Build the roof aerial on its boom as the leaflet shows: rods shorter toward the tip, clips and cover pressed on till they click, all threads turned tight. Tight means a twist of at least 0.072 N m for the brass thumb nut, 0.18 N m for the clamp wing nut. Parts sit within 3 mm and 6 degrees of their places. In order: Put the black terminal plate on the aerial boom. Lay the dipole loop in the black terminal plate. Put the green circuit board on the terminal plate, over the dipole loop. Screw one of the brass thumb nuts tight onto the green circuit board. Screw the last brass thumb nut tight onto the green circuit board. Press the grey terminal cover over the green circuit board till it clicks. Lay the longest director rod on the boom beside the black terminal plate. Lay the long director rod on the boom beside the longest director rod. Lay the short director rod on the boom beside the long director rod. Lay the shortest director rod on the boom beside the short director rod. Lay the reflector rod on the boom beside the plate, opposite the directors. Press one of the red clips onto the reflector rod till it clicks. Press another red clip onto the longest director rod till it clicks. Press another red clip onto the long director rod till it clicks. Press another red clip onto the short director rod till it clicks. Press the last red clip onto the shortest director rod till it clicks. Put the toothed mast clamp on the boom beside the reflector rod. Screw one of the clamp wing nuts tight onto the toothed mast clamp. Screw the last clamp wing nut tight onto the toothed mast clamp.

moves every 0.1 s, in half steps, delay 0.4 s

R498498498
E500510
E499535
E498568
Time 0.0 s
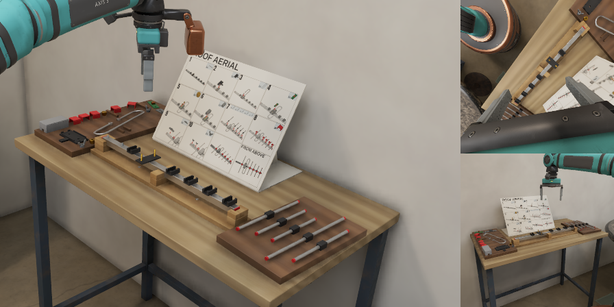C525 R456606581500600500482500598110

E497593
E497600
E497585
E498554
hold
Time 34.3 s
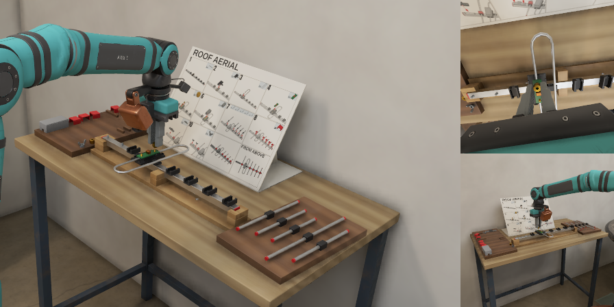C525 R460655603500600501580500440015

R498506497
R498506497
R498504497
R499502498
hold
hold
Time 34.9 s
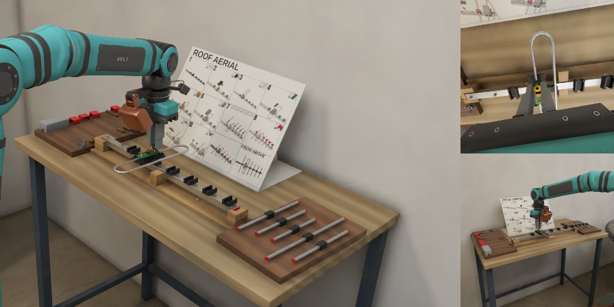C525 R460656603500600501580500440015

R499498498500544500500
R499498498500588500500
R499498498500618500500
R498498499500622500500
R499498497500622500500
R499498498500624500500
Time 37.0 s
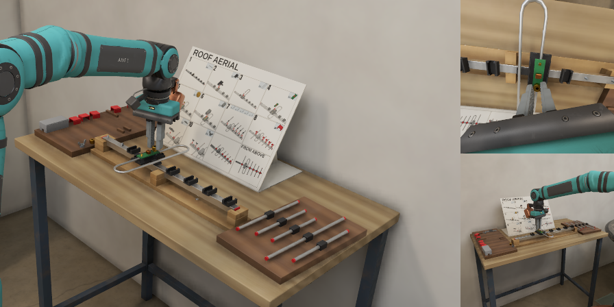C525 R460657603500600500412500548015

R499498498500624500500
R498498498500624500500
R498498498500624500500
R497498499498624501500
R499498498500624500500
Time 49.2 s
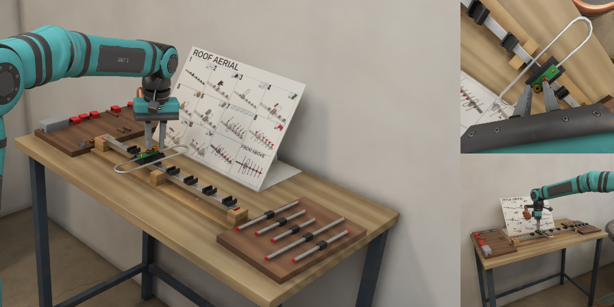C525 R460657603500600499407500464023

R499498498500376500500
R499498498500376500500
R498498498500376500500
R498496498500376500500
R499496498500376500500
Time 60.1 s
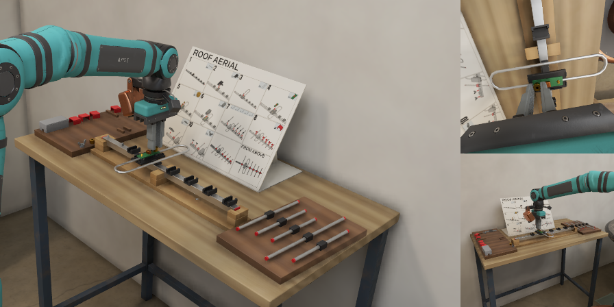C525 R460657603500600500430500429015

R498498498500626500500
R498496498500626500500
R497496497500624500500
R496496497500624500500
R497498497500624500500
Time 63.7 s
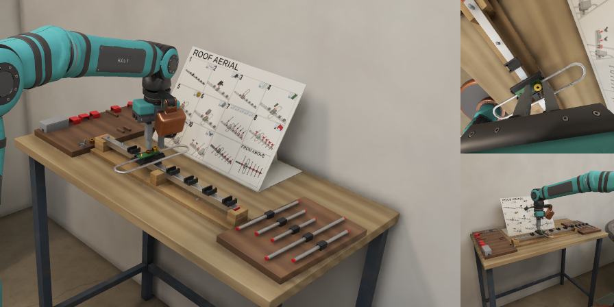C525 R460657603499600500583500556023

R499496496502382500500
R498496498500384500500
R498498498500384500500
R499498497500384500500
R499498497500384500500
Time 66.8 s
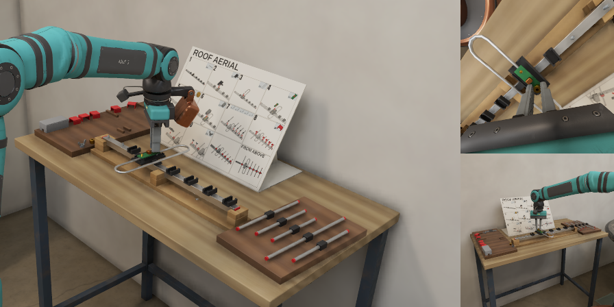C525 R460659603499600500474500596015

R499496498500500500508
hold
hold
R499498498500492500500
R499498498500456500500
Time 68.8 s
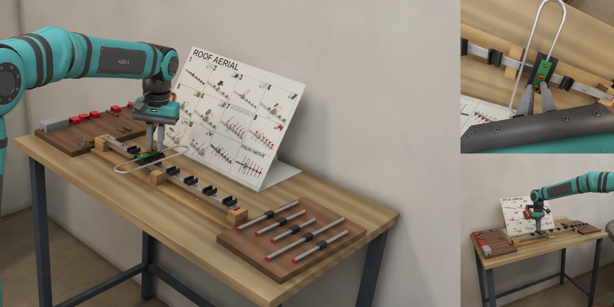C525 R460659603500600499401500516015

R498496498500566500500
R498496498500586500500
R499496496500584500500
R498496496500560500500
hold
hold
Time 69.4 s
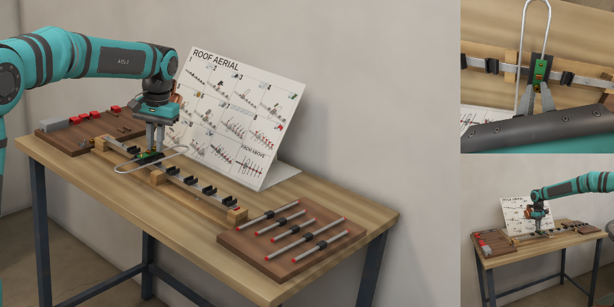C525 R460659603500600500408500540015

hold
hold
R499496499500532500500
R499496499500564500500
R499498499500586500500
R498498499500586500500
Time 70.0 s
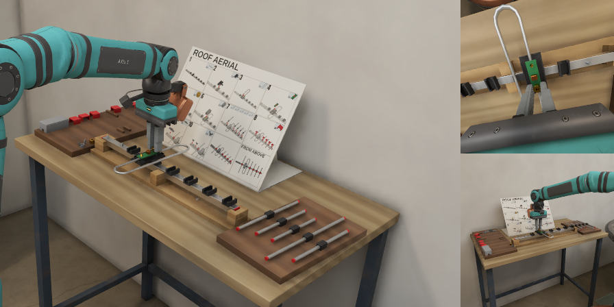C525 R460658603500600500426500568015

R499496497500560500500
R499496497
hold
hold
hold
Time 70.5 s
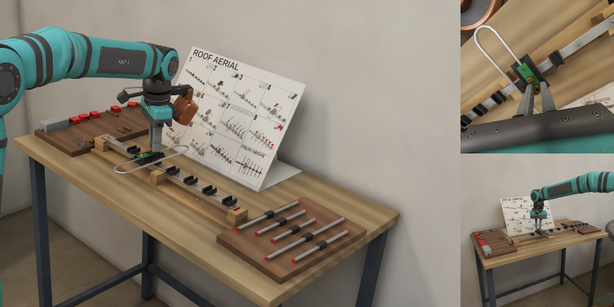C525 R460659603499600500463500593015

R499496498501502498510
R499496498501502498508
hold
hold
hold
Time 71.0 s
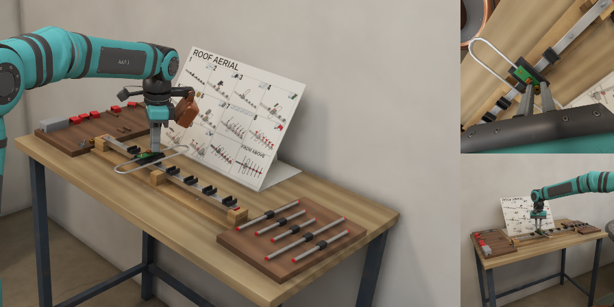C525 R460659603499600500475500597015

hold
hold
hold
hold
R496474499500486500500
R488450505500470500500
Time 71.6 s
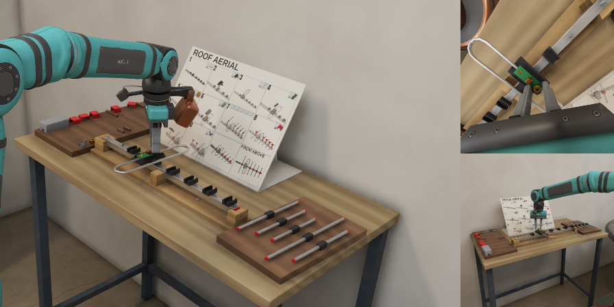C525 R460658603500600500476500597023

R460434524500444500500
R428438545500422500500
R397454564500406500500
R382472573500398500500
R376488578500396500500
R374500580500394500500
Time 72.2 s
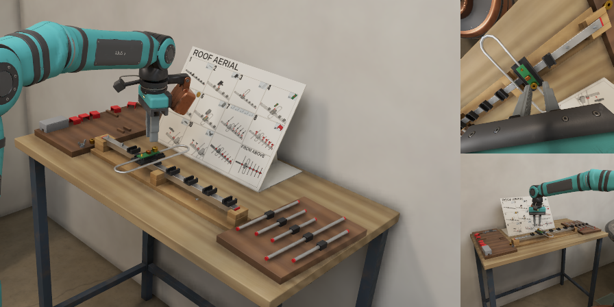C525 R456650606500600500454500589023

R376516578501394502500
R380534574501396502500
R402556560500402502500
R427574544500414502500
R459574523500438502500
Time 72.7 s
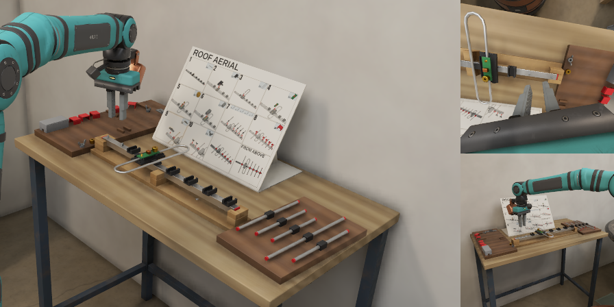C525 R429646623501600499404501528023

R481560509502464501500
R494534500502484501500
hold
hold
hold
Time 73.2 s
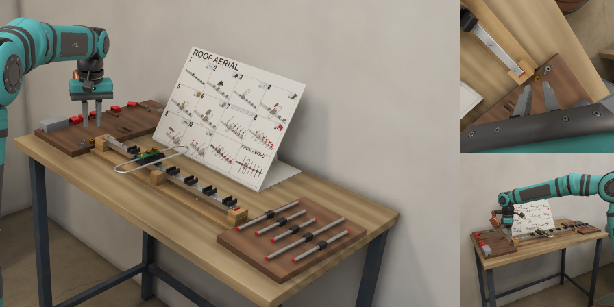C525 R412660635501600499407500463023

R498500499500512500500
R500506500502520501500
R500516500502518501500
R500524500
R498528499
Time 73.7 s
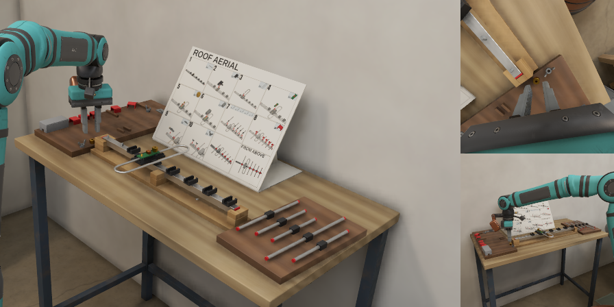C525 R412663635500600500409500459023

R499526497
R497518497
hold
hold
hold
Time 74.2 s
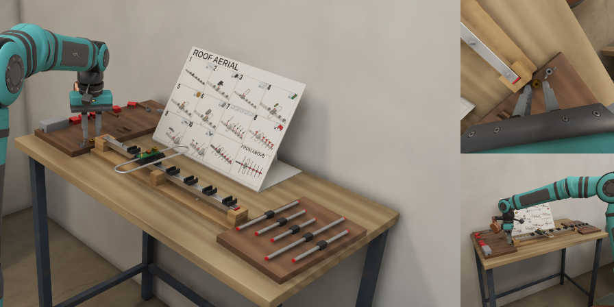C525 R412668635500600500405500468023

R501496498500502500484
hold
hold
hold
hold
hold
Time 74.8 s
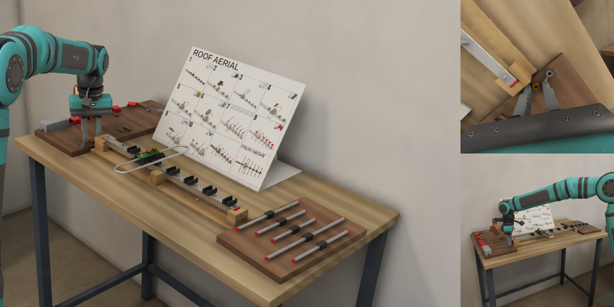C525 R412670635500600500405500468022

R499474497
R499448497500496500500
R499418496500478500500
R505402491500456500500
R513392482500432500500
R525390472500414500500
R538400458500404500500
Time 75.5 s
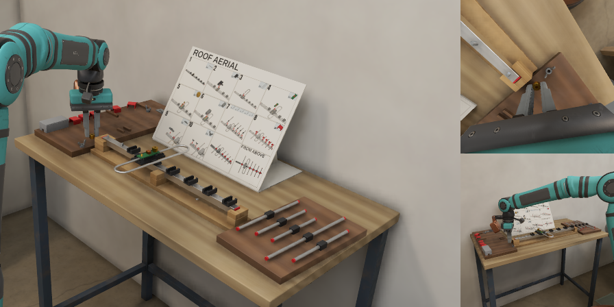C525 R412665635500600500406500467015

R552416445498400499500
R565436431499400498500
R573454423499400498500
R578474416500402500500
R581490416500402500500
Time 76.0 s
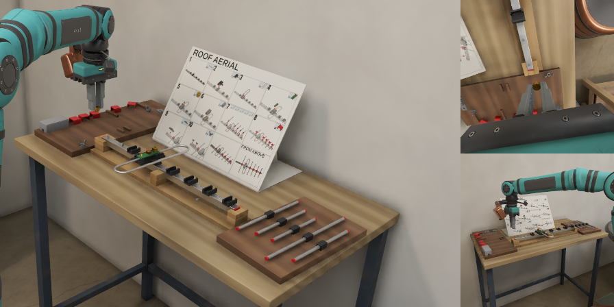C525 R417642629500600501441500419015

R582504414498402498500
R581516417498400498500
R575534420499400498500
R568552427499404497500
R552570443499424497500
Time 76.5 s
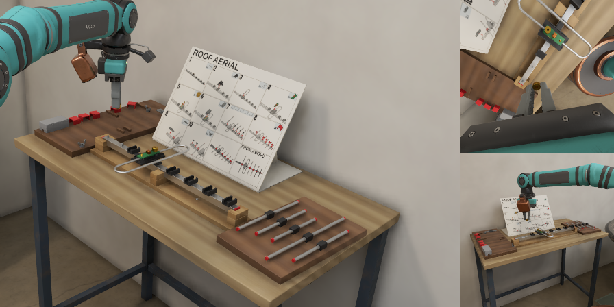C525 R435634612499600501516501401015

R535580459498448499500
R520572477499472499500
R507556489
R501530494
hold
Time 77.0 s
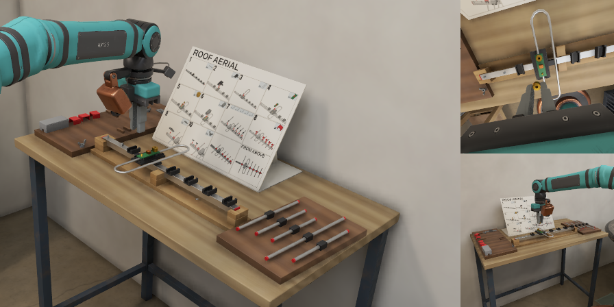C525 R450645596500600500577500436015

hold
hold
R499498498
R499500498
R499504498
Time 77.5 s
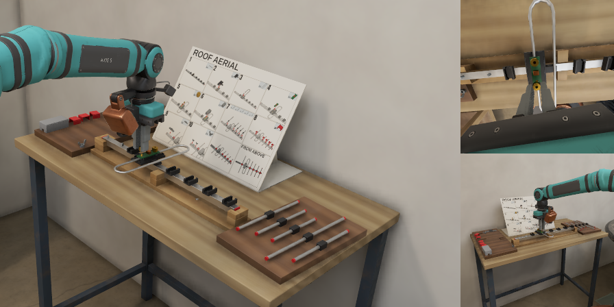C525 R452655594500600500582499442015

R498506497
R498508497
R498508497
R499508498
hold
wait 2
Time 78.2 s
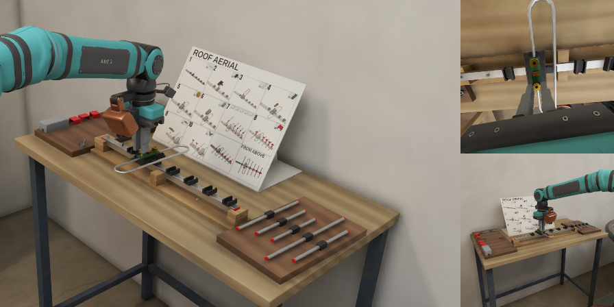C525 R452656594500600500582500442015

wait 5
R499498498500500500510
R499498498500500500508
hold
hold
hold
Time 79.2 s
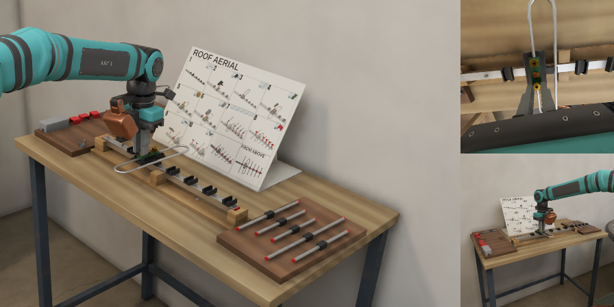C525 R452657594500600500582500442015

R500496500
R502496503503502500500
R502496503
hold
R499496498500500500500
R499496498500500500484
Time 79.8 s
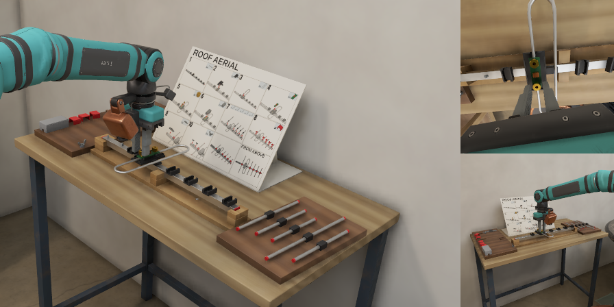C525 R452658594500600499582500442023

hold
hold
hold
hold
hold
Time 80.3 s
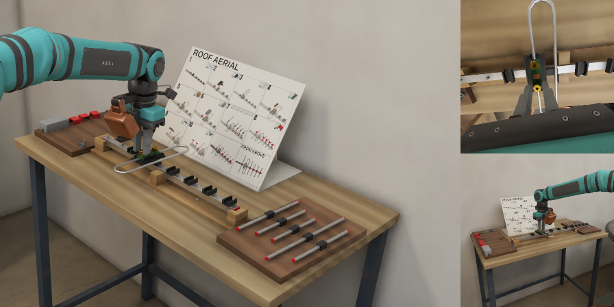C525 R452657595500600500581500442016

R499498498500544500500
R499498498500588500500
R499498498500616500500
R500498497500622500500
R499498497500624500500
R499498497500624500500
R498498498500624500500
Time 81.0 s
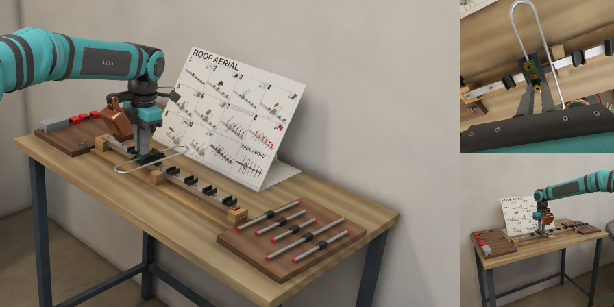C525 R452657595500600500557500418015

R500498498500624500500
R499498498500624500500
R498498496500624500500
R498498497502624499500
R498498496501624498500
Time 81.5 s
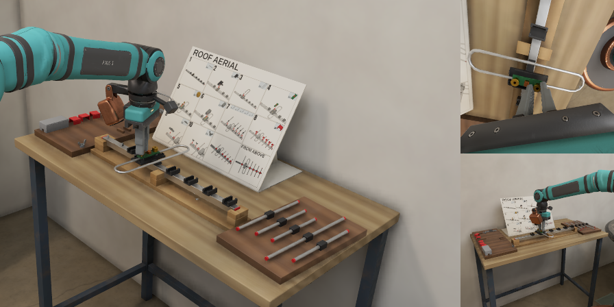C525 R453657595500600500464500407015

R499498497500624500500
R499496497500624500500
R498496498500624500500
R498498498500624498500
R498496499500624500500
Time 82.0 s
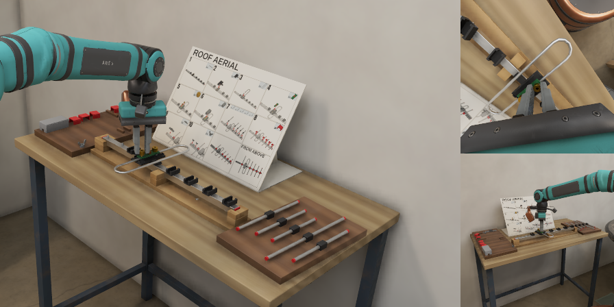C525 R453657595500600500402500479015

R499496498500624500500
R499496498500624500500
R498496499500624500500
R497496496500624500500
R499496497500624500500
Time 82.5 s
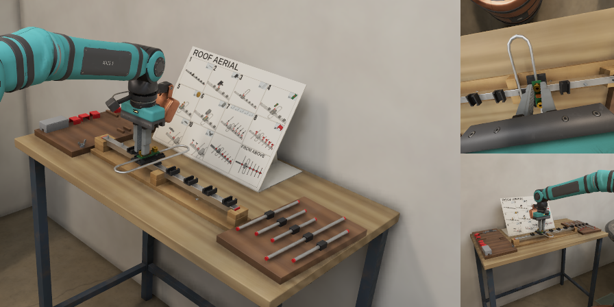C525 R453657595500600500428500570015

R498496498500624500500
R498496498500624500500
R498496499500624500500
R499496498500624500500
R499496498500624500500
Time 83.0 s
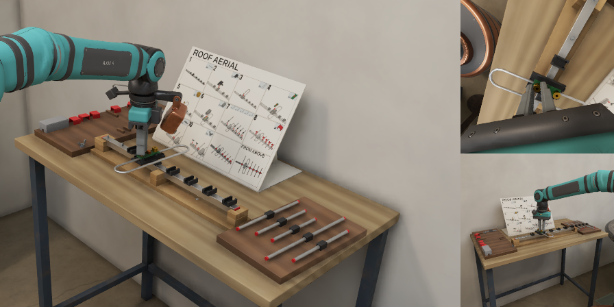C525 R453657595500600500518500598015

R498496499500624500500
R498496499500624500500
R499496497500618500500
R498496498500582500500
hold
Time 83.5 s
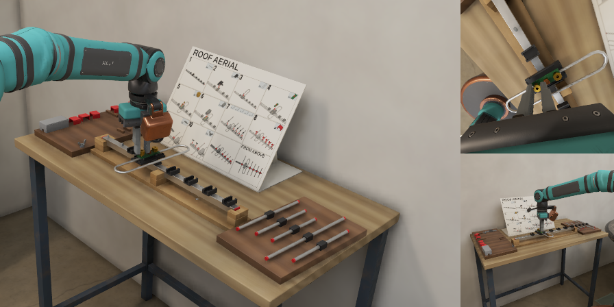C525 R453657595500600500592500539015

hold
R500496498
R499496498500500500500
R499496498500500500510
R499496498500500500508
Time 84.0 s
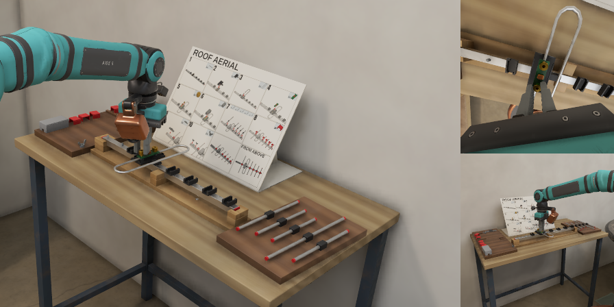C525 R452657595500600500597500475015

hold
hold
R498498499500492500500
R497498497500456500500
R497498497500416500500
R499498496500386500500
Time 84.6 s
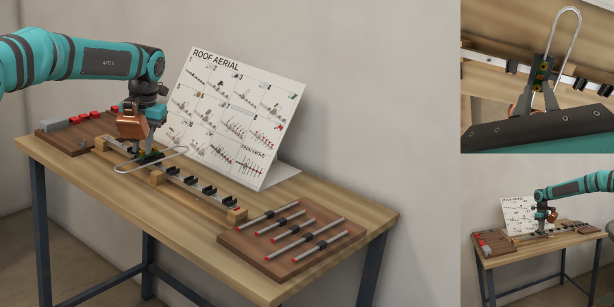C525 R453657595500600500597500475023

R500498498500378500500
R498496498502376500500
R498496499502376501500
R498496499500376500500
R499498499501376499500
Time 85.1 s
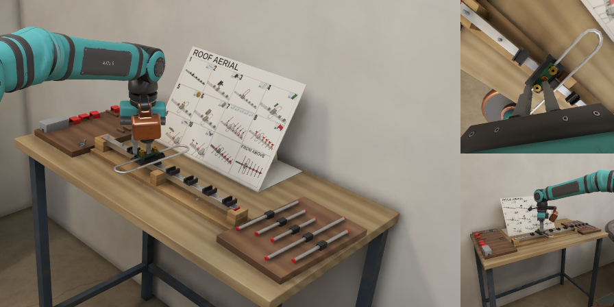C525 R453657595500600500596501527023

R498498497502376499500
R498496496502376499500
R500496498500376500500
R498498498500376500500
R498498498500376500500
